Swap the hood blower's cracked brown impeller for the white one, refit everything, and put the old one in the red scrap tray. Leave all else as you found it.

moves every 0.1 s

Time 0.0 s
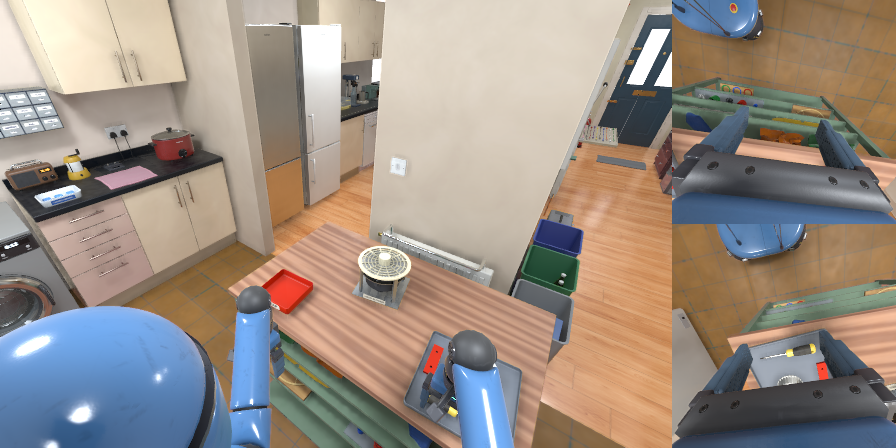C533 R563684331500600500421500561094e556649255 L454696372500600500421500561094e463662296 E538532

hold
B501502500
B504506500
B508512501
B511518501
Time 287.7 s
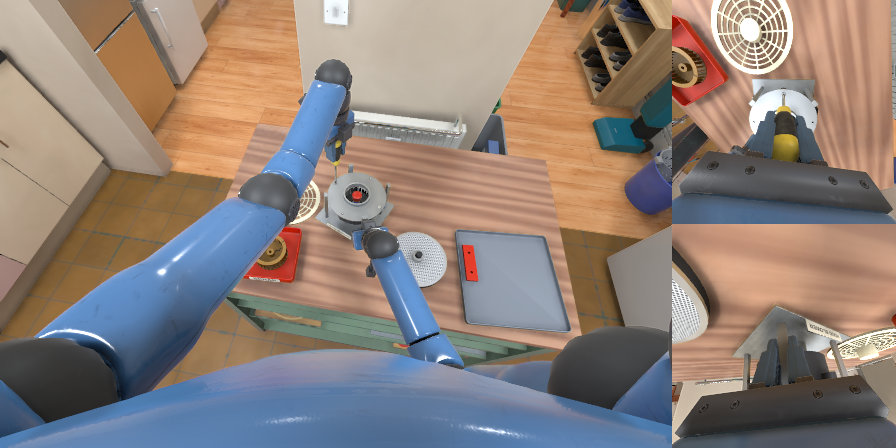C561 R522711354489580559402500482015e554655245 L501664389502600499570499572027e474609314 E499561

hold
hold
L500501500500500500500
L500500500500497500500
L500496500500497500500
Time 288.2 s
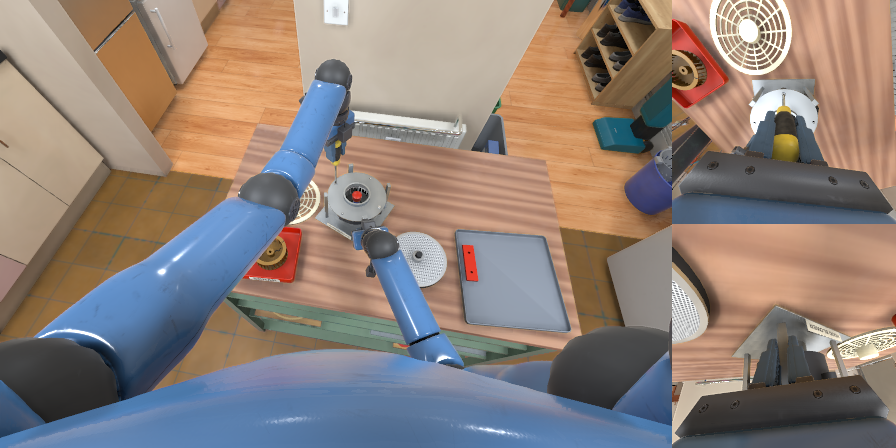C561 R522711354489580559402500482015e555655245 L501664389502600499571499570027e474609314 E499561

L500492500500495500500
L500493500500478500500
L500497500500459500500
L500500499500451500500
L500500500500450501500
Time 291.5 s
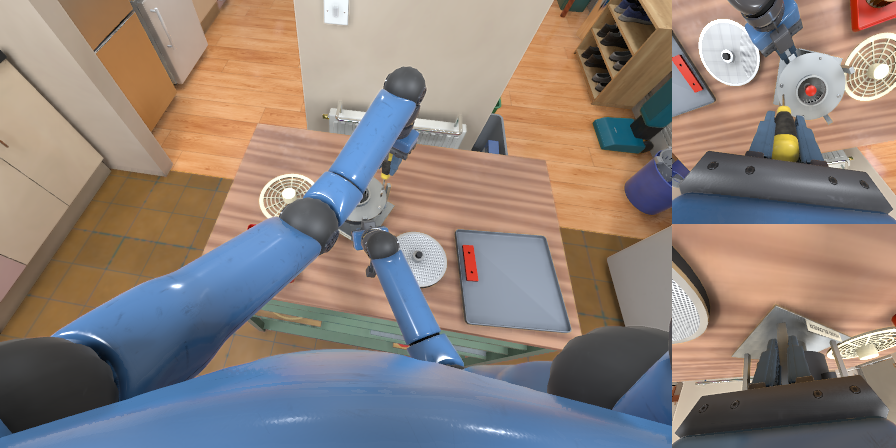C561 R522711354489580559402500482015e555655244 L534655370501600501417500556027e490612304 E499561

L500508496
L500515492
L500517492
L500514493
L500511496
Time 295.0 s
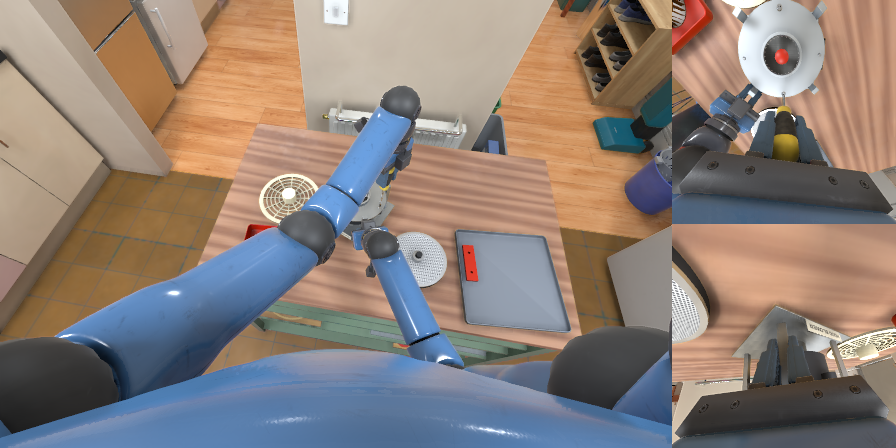C561 R522711354489580559402500482015e555655244 L534663367502600500574499568027e489617301 E499561

L500500500500446500500
L500499500500446500500
L500500500499445500500
L500499500500445500500
L500499500500445500500
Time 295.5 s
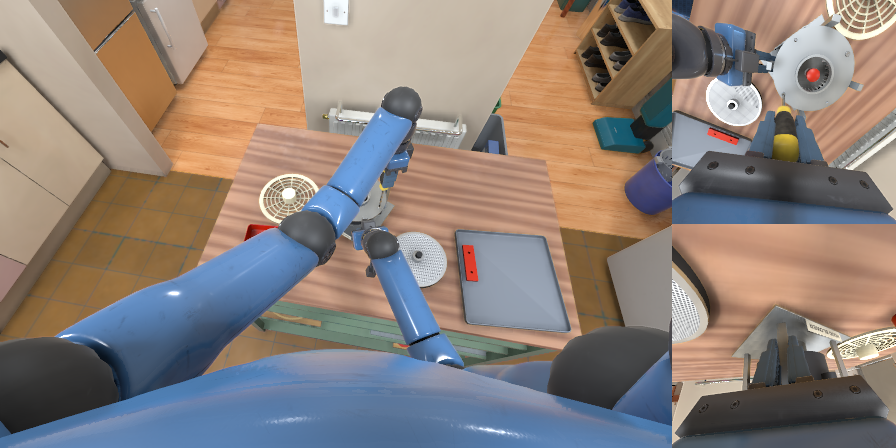C561 R522711354489580559402500482015e554655244 L534663367501600501478499598027e489617301 E499561

L500500499500446500500
L500500500500446500500
L500500500500445500500
L500499500500445500500
L500499499500445500500
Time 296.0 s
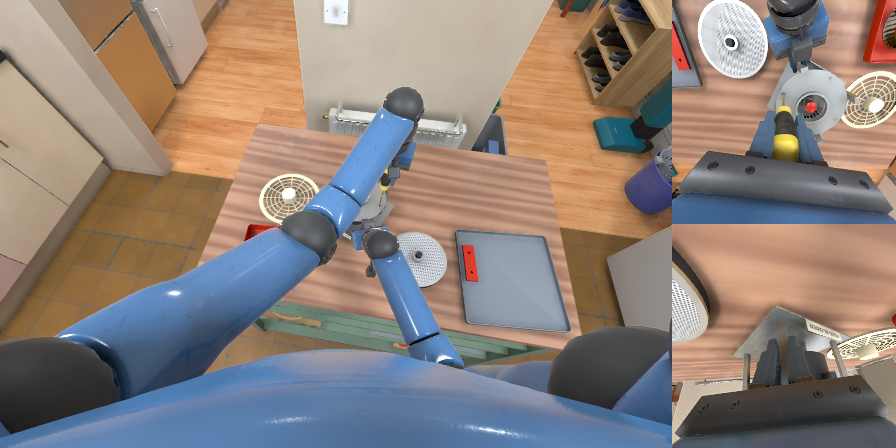C561 R522711354489580559402500482015e554655244 L534663367499600501402499520027e490616301 E499561

L500499499500445500500
L499500499500446500500
L499500500500446500500
L500499500500445500500
L500500500500448500500
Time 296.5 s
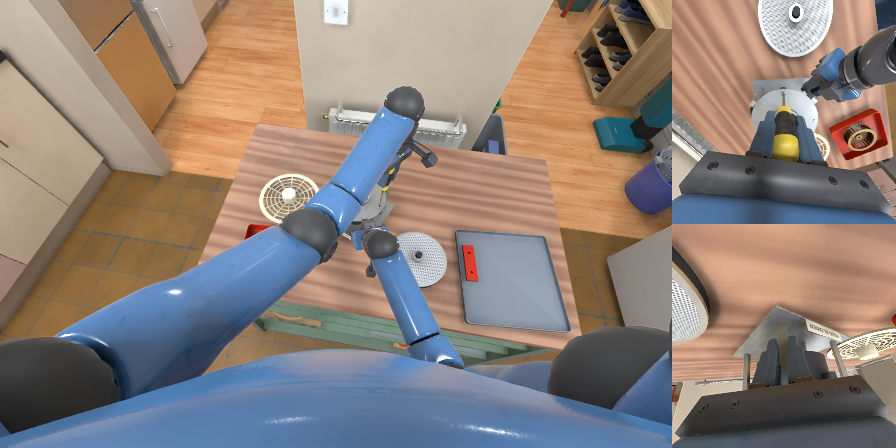C561 R522711354489580559402500482015e554655244 L534663367498600500434499425027e490616301 E499561

L500502499500462500500
L500504500500481500500
L500503500500513500500
L500502499500541500500
L500502499500554500500
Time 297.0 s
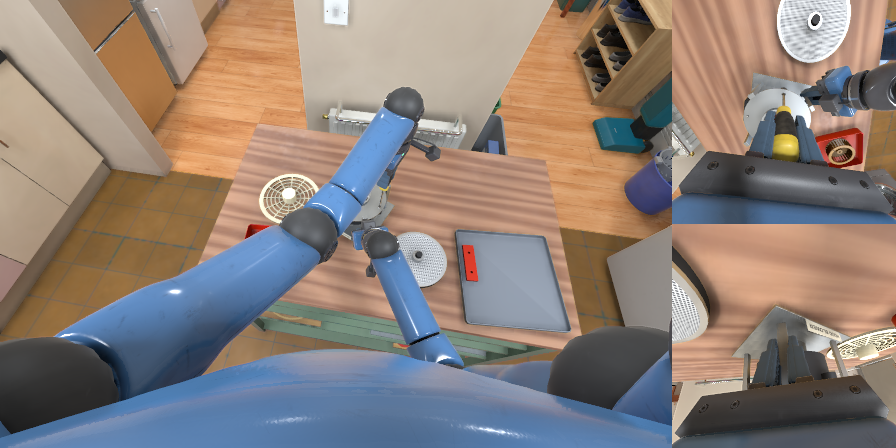C561 R522711355489580559402500482015e554655245 L534663367499600500438499421027e490616302 E499561

L500502500500556500500
L500502500500556500500
L500502500500556500500
L500502500500556500500
L500502500500556500500
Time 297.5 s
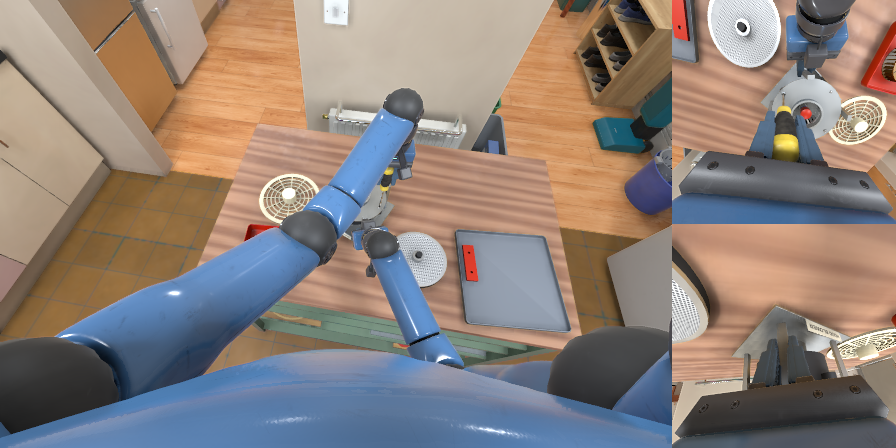C561 R522711355489580559402500482015e555655245 L534663367500600501401499514027e490617301 E499561

L500502500500556500500
L500502500500556500500
L500502499500556500500
L500502499500556500500
L500502499500556500500
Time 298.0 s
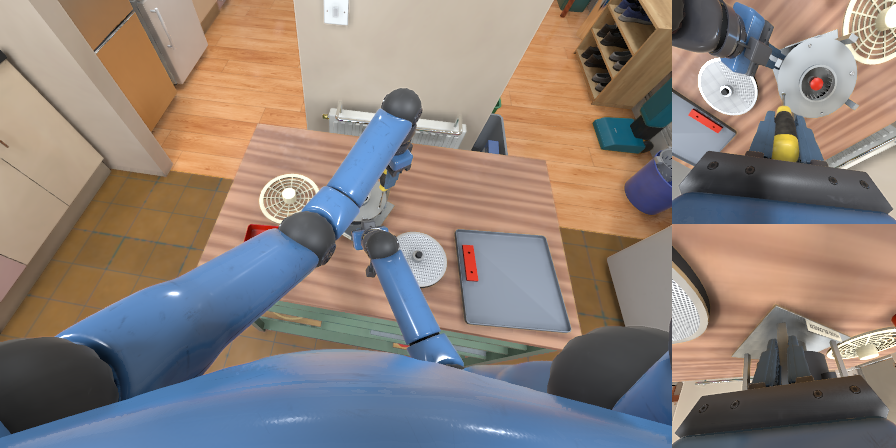C561 R522711354489580559402500482015e554655245 L534663367501600501462499593027e489617301 E499561

L500502499500556500500
L500502499500556500500
L500502499500556500500
L500502500500556500500
L500501500500556500500
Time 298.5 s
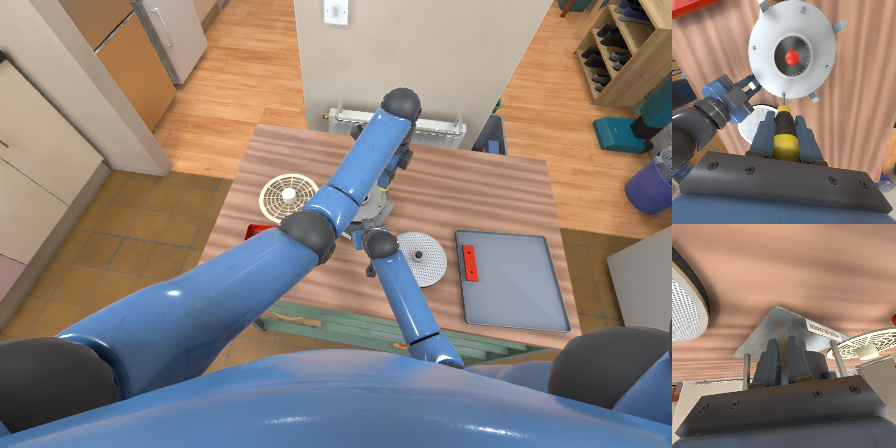C561 R522711354489580559402500482015e555655245 L534664367502600500561499579027e489617301 E499561

L500501499500556500500
L499501499500556500500
L499501499500556500500
L500501500500551500500
L500501500500532500500
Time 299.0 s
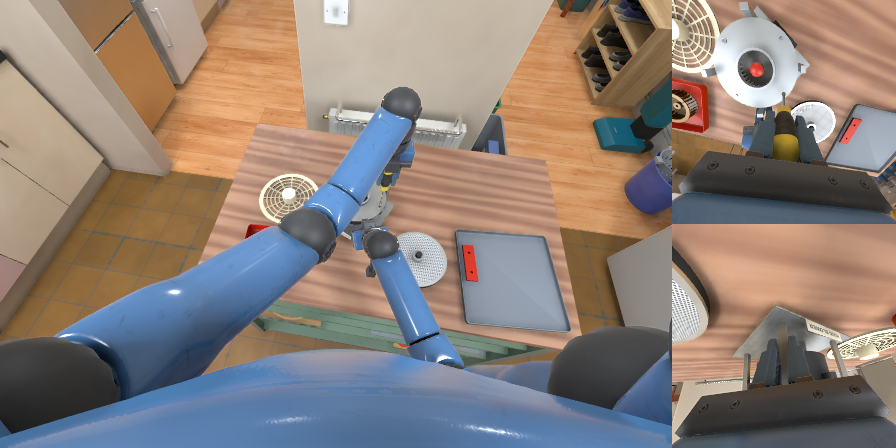C561 R522711354489580559402500482015e554655245 L534664367501600499600499497027e489616302 E499561

hold
hold
hold
L500499500500497500500
L500497500500491500500
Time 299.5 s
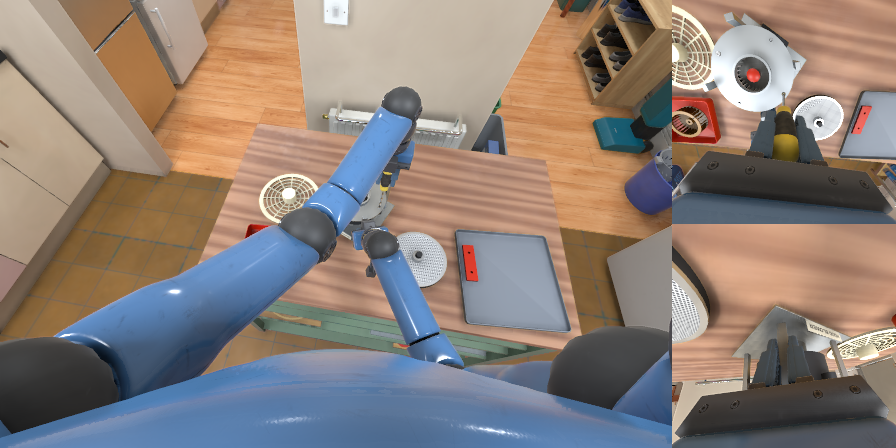C561 R522711354489580559402500482015e555655245 L534664367501600499598499479027e489616302 E499561

L500497500500473500500
L500498500500455500500
L500499499500447500500
L500500500500446500500
L500500500500446500500
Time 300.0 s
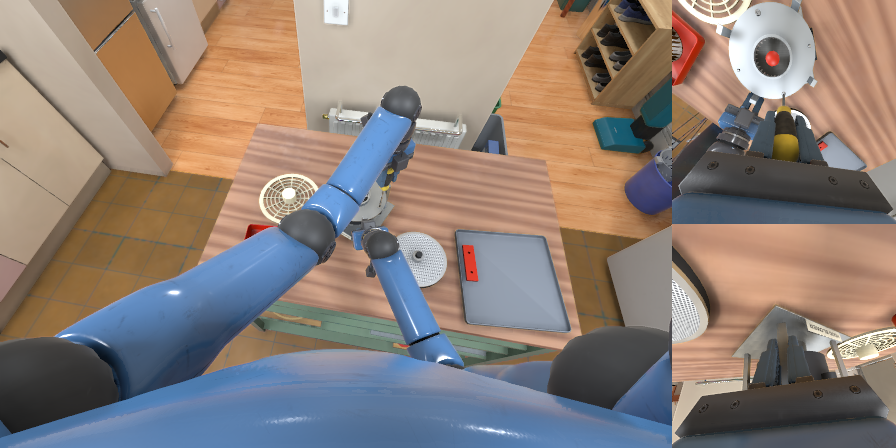C561 R522711354489580559402500482015e555655244 L534663367502600499588499547027e489616301 E499561

L500500500500445500500
L500500500500445500500
L500500500500445500500
L500499500500445500500
L500499500500445500500
